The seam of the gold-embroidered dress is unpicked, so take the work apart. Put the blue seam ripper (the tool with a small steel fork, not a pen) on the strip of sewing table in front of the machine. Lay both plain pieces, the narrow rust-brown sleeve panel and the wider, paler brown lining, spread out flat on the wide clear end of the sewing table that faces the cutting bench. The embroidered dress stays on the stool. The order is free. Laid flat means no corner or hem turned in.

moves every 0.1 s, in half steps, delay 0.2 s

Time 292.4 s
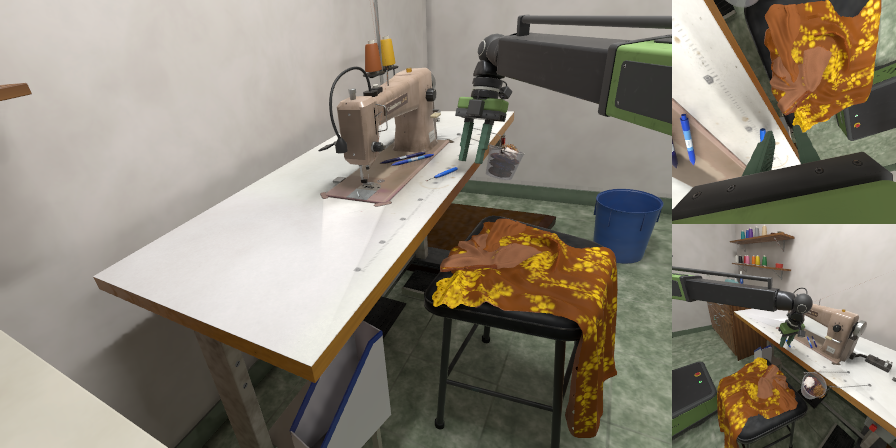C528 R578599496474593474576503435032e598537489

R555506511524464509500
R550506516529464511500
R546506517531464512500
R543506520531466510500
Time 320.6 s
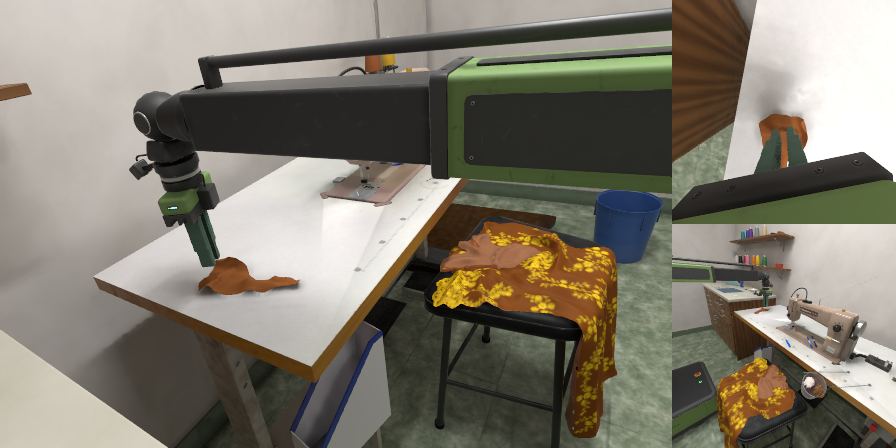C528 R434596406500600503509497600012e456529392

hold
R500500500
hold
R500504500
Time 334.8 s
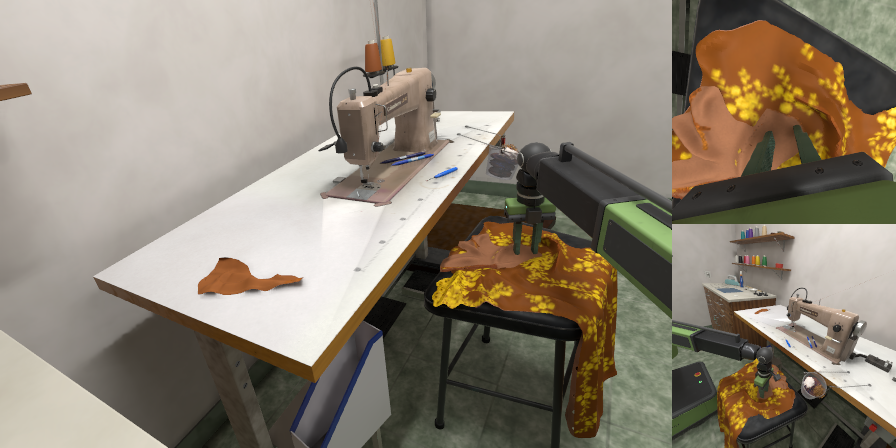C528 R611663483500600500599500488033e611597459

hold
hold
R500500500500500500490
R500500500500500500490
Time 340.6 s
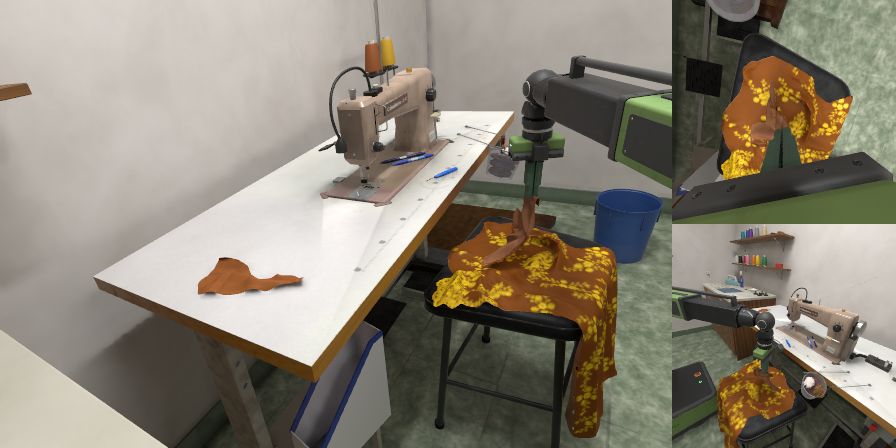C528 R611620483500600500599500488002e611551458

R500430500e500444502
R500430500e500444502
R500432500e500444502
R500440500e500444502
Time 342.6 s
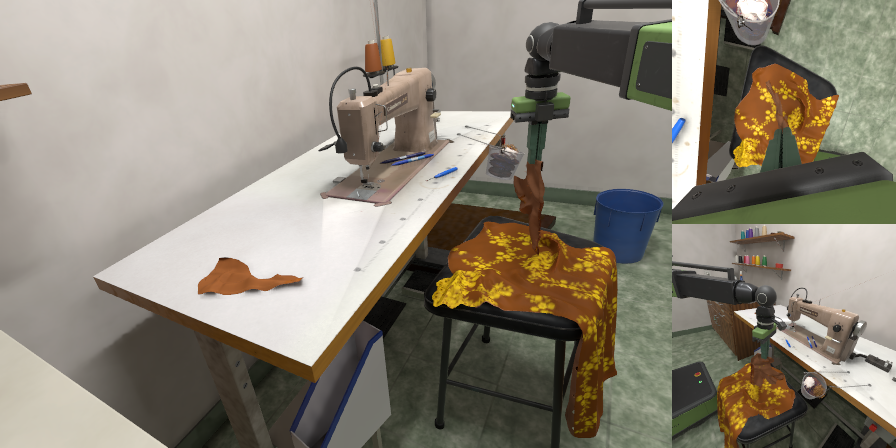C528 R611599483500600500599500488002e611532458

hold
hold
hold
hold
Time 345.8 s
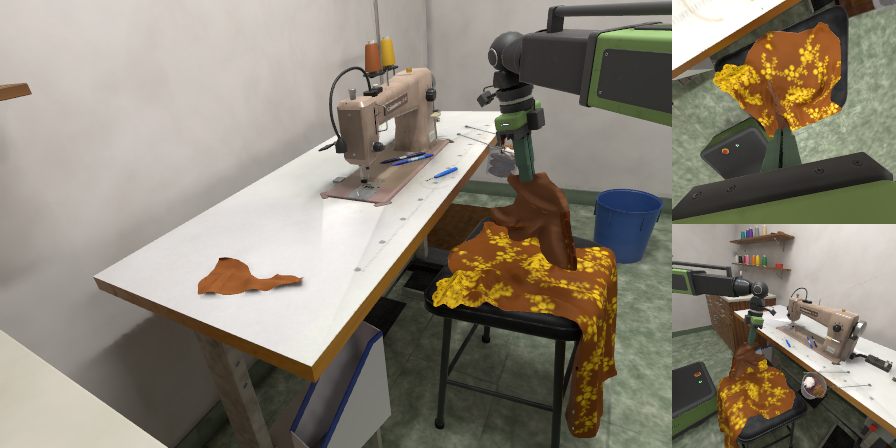C528 R595597455518598488567496574002e587532438

R463496450486456501500
R463494450486456501500
R463494450486456501500
R463496448484456501500
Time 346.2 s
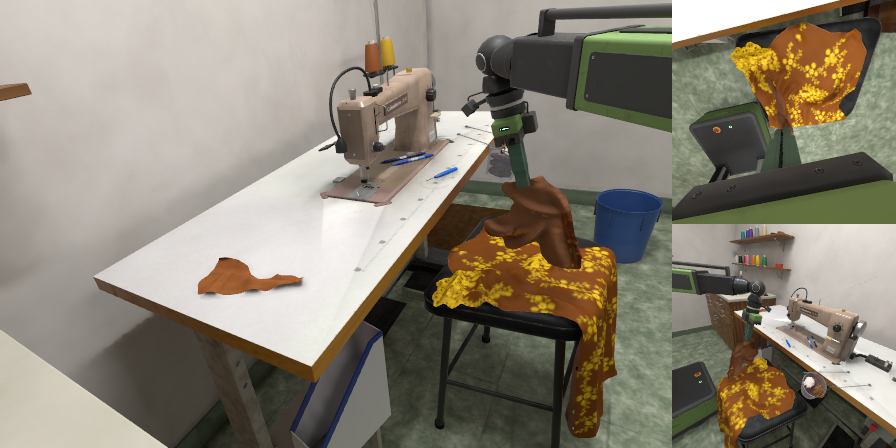C528 R590597448522597486549502587002e582532433

R463496448484456501500
R463496448484456501500
R463494450484456503500
R463494450484456503500
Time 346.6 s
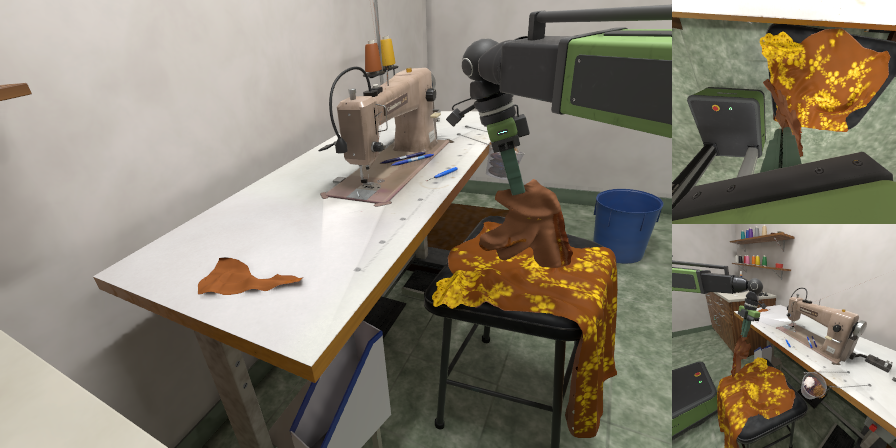C528 R583596438526595484521511597002e573532424

R463494450482456504500
R461494451482458504500
R459496451482458504500
R456496454482458504500
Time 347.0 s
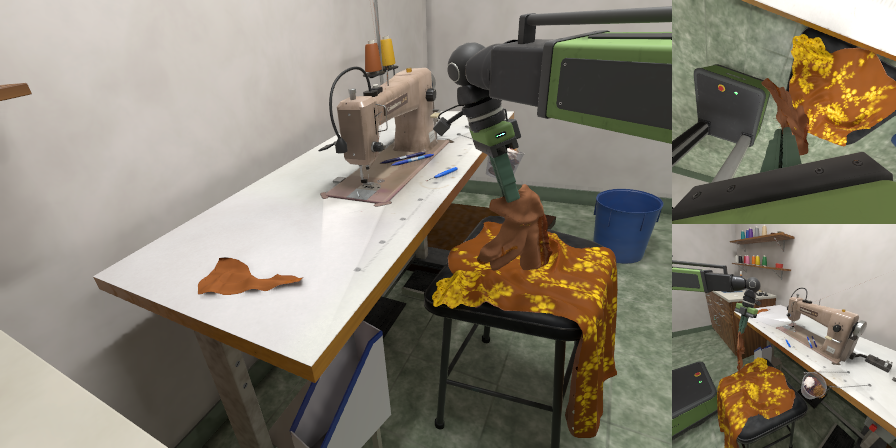C528 R578595430528594482499519598002e568532419

R450496455483458506500
R447496458483458506500
R443496461483458507500
R443496461483456507500
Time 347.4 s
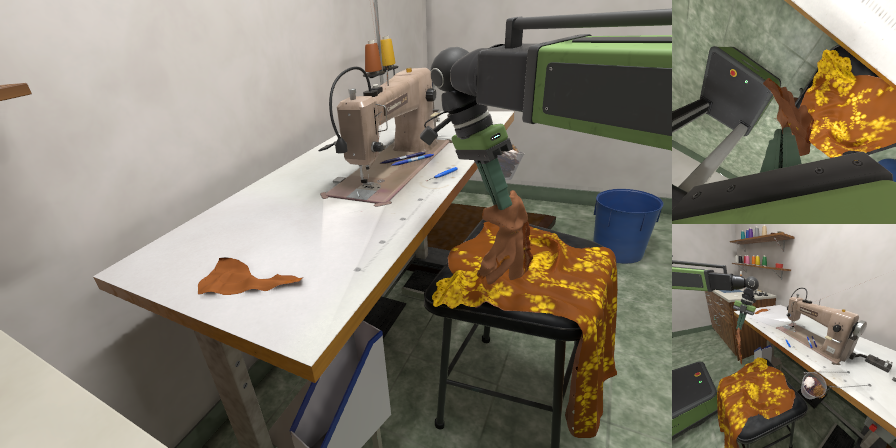C528 R569594421531593480471529591002e558532412

R441496461483458507500
R441498461483458507500
R441498461481458508500
R443498461481458508500
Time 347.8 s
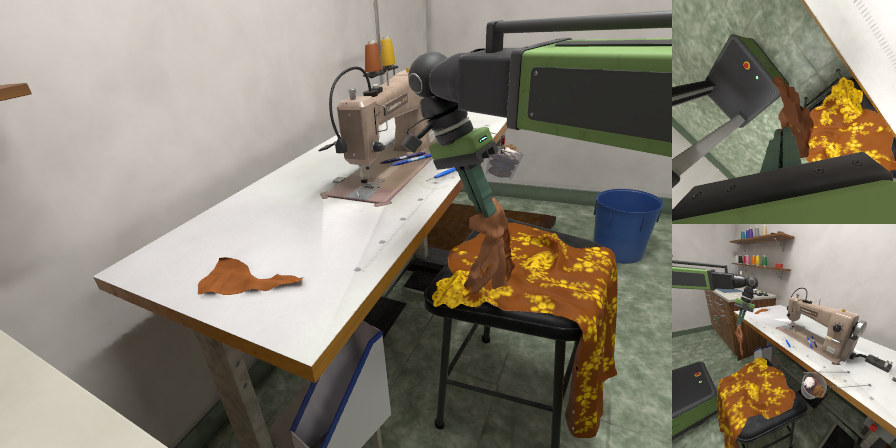C528 R559594415533592479448536578002e549532407

R443496461481458506500
R440498467485464505500
R438498476487470505500
R434500489491480504500
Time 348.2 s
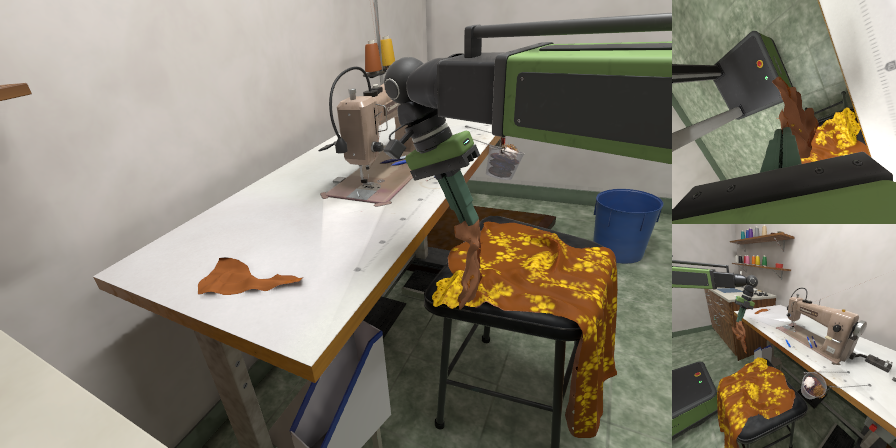C528 R550593408535591478430541558002e540532402

R431500502
R429500512
R428500519
R431500524
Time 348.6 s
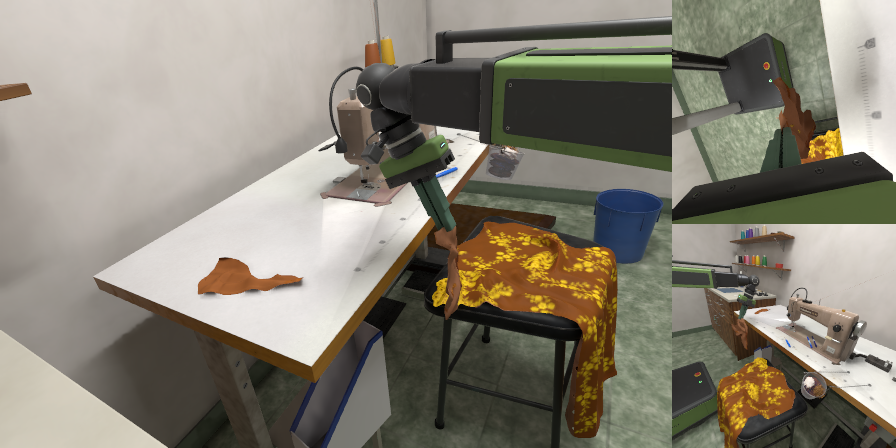C528 R538593406536591478423542548002e529532403

R433500530
R436500535
R434500538
R437500539
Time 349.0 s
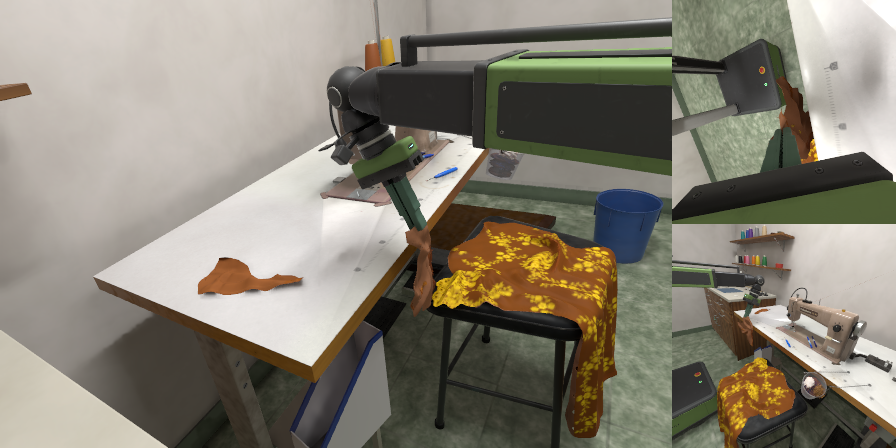C528 R527593411536591477423542548002e518532408

R437500539
R435502542500500502500
R433504542503500504500
R430508545506500507500
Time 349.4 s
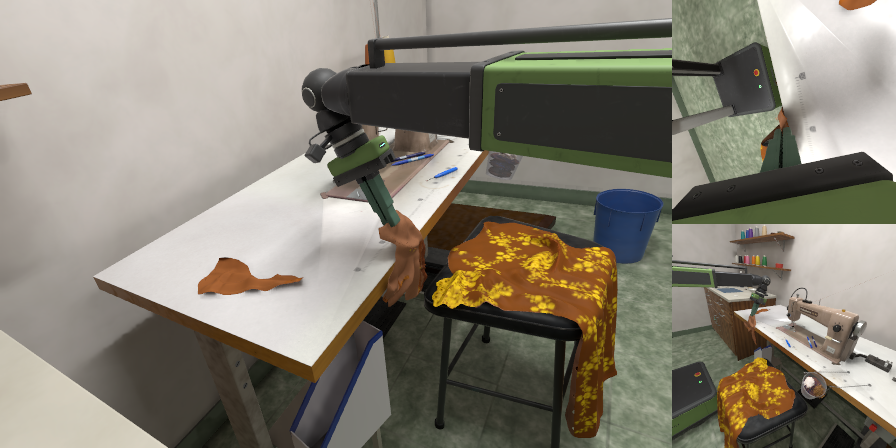C528 R516593417536591477423542548002e508532415

R424510546506500511500
R420512549509500514500
R418514549509500514500
R419514551509500516500
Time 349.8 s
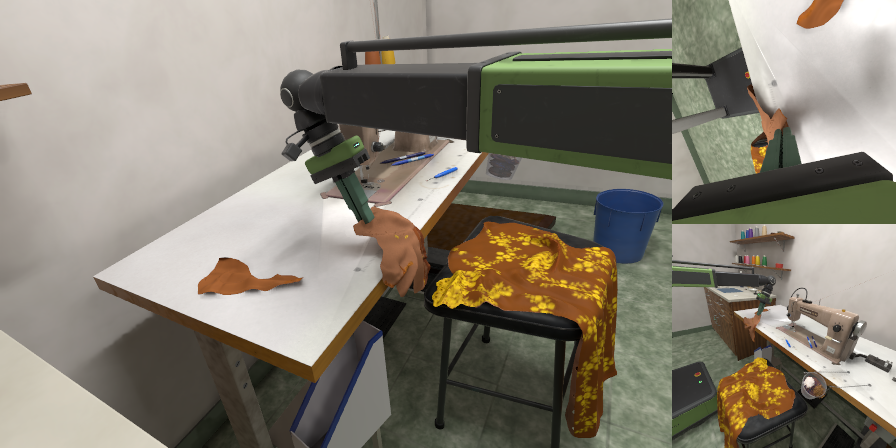C528 R504594425532592479422538549002e498532421

R419514551509500516500
R419512551511500516500
R418510549511500516500
R418510549511500516500
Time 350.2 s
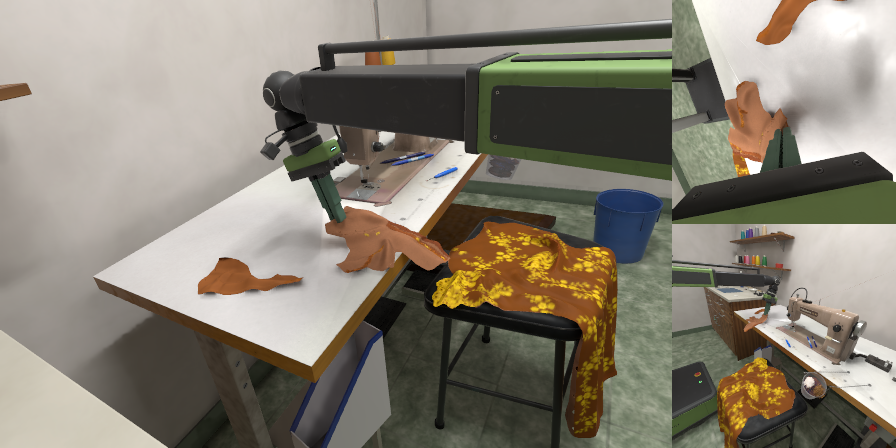C528 R490596434524596484419529551002e490532427

R419510551509500516500
R419508551509500516500
R420506549509500516500
R426504546509500516500
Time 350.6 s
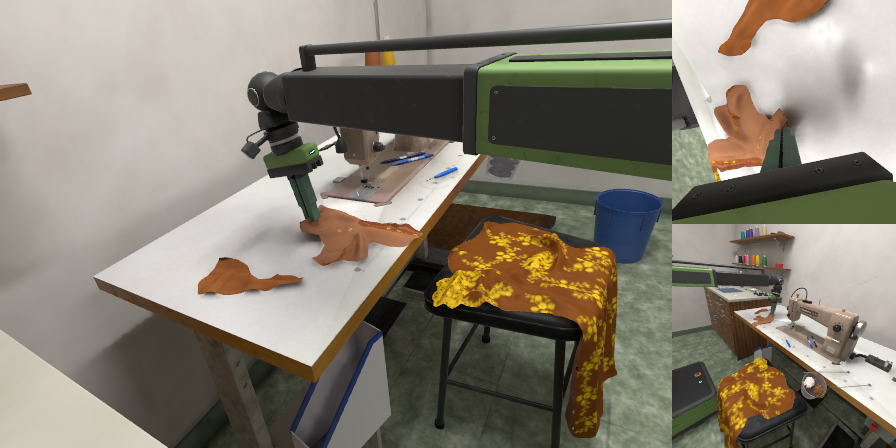C528 R478598441516598490417519552002e484532430

R433504540509500514500
R440504537509500514500
R446502533509500514500
R458502527509500513500
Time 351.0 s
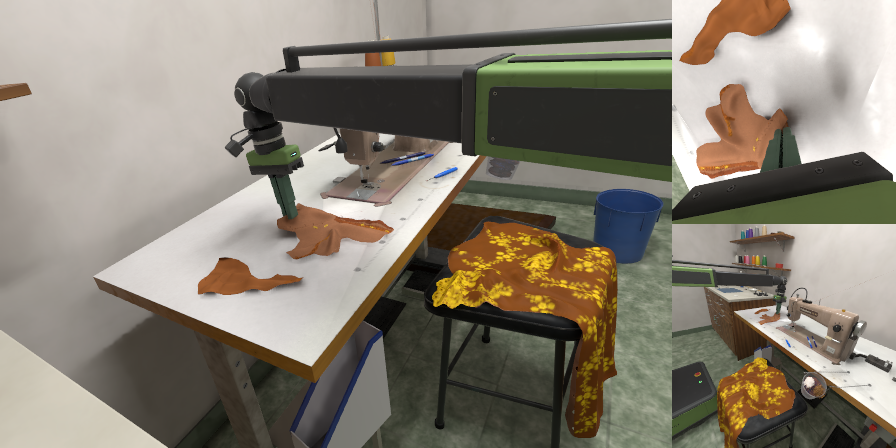C528 R463599450507600495416508553002e476532436

R471500518
R484500511
hold
R496498503500500502500
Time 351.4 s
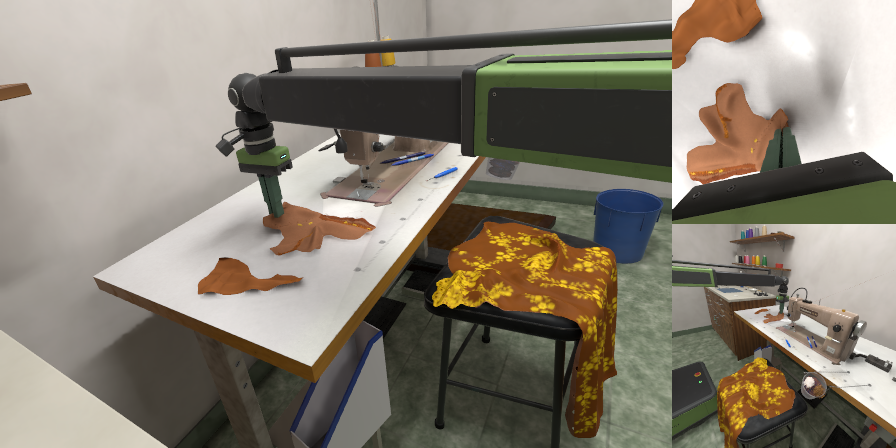C528 R457599454501600499415501553002e474532437

R500498500
hold
hold
hold
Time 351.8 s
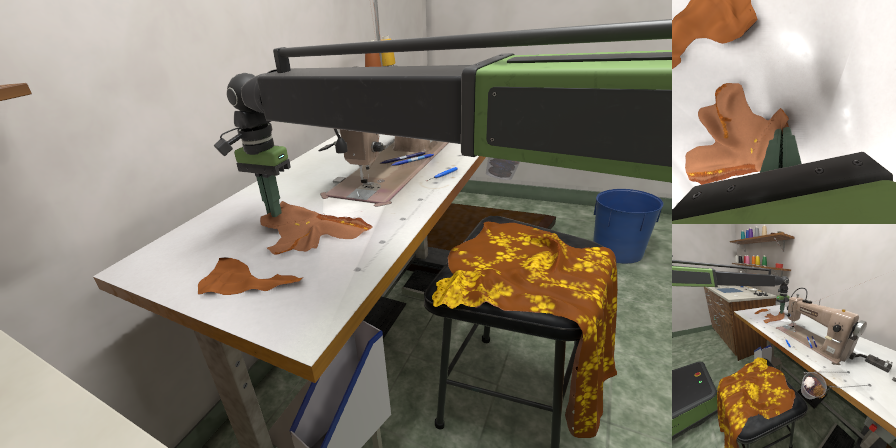C528 R456599455500600500415500553002e474532437

R500502500
R500510500e500510498
R500524500e500524498
R500532500e500532498
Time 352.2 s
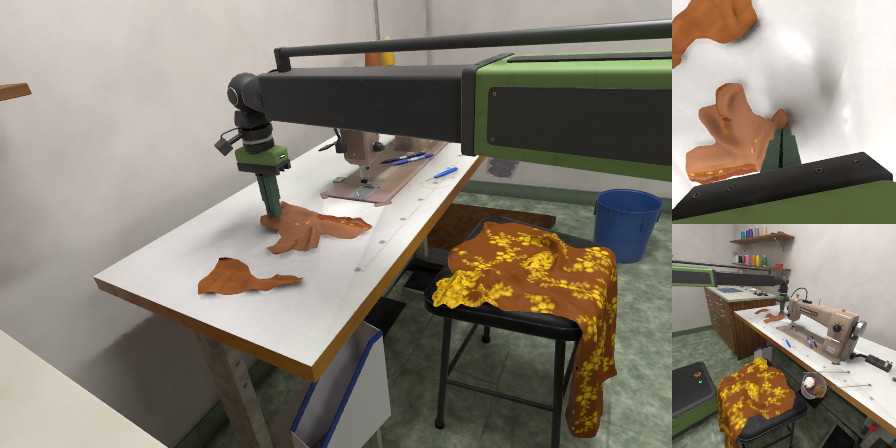C528 R456599454500600500415500553002e474532437

R500530500e500530500
hold
hold
hold
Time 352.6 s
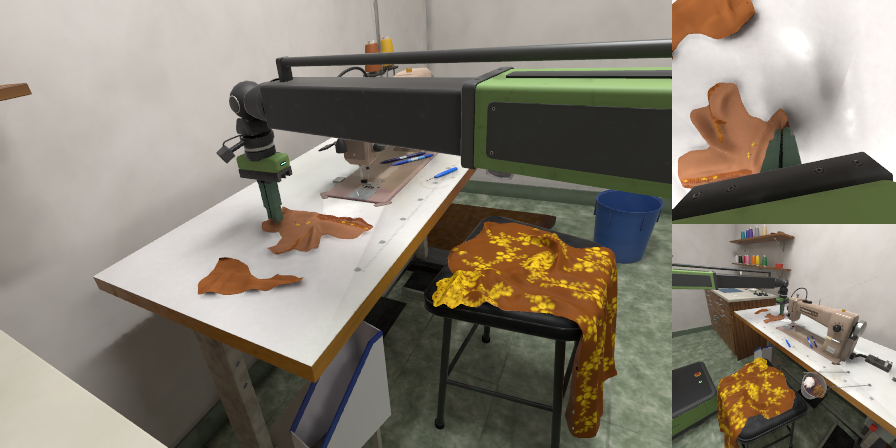C528 R456603454500600500415500553002e474536437

hold
hold
R500502500
R500504500
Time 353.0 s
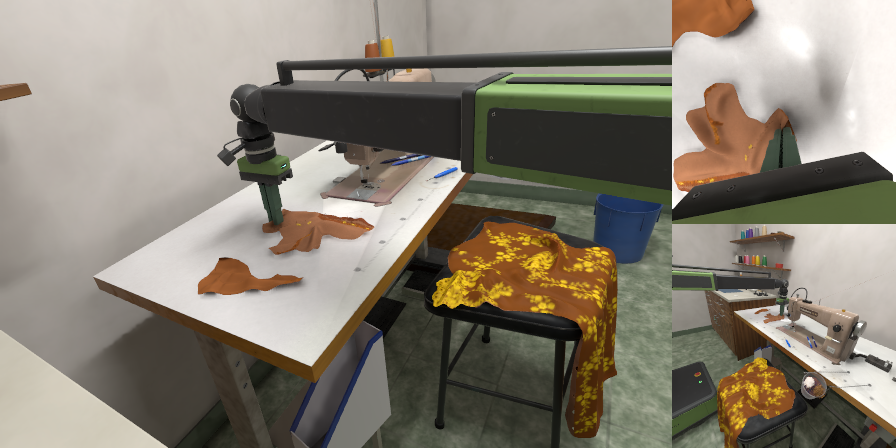C528 R456604454500600500415500553002e474537437

R500506500
R500508500
R500510500
R500510500
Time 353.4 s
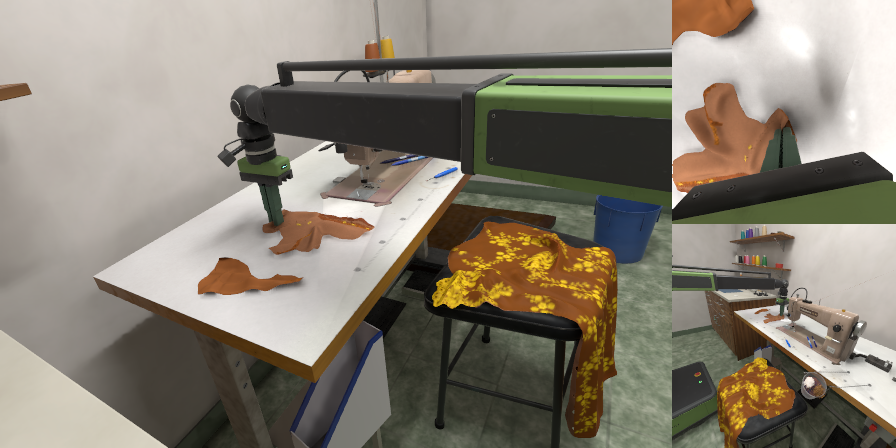C528 R456605454500600500415500553002e474538437

R498512500
R500498500e500498500
hold
hold
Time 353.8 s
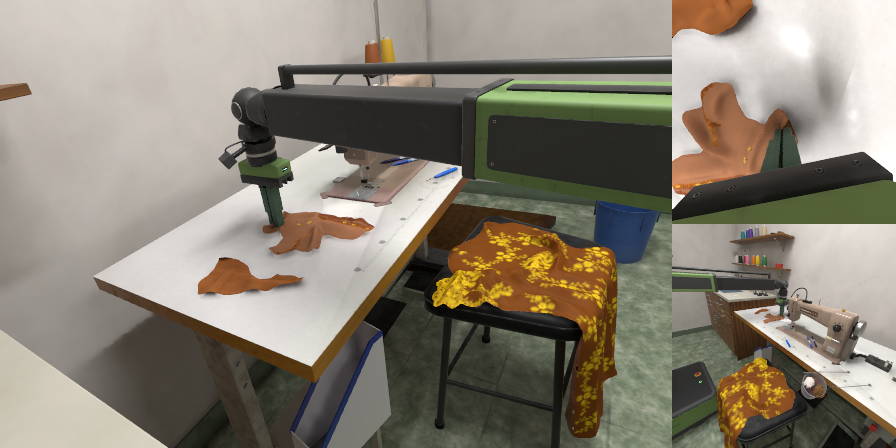C528 R456606454500600500415500553002e474539437

hold
hold
R500500500500500500540
R500500500500500500540
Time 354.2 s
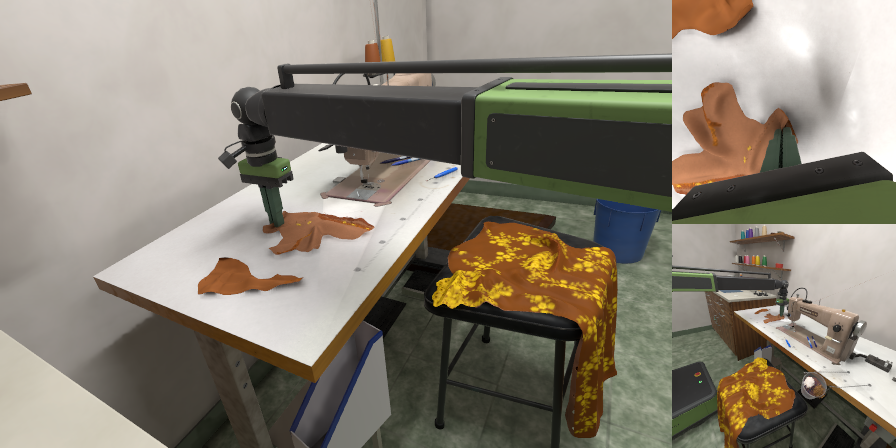C528 R456606454500600500415500553002e474539437

R500500500500500500540
R500500500500500500528
hold
hold
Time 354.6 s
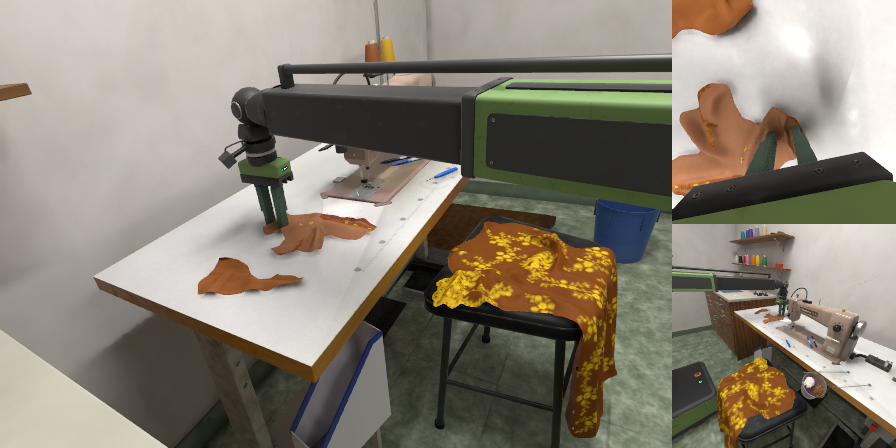C528 R456606454500600500415500553034e474539437

hold
hold
R500496500
R500484500e500484500
